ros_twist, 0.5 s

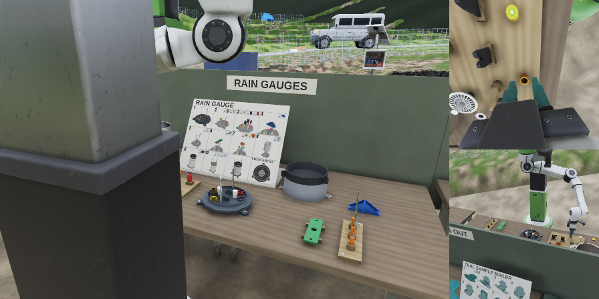R 515 440 50, 0 0 -100, -100 -7 0, 34. Base. Camera -340 -272 548, 88 35 -33, 36 -93 0

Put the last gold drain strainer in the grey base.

twist: {linear: {x: 0.000, y: 0.001, z: -0.047}, angular: {x: 0.00, y: 0.00, z: 0.00}}
gripper: {position: 0.015}
cmd_vel: {linear: {x: 0.000, y: 0.000}, angular: {z: 0.000}}
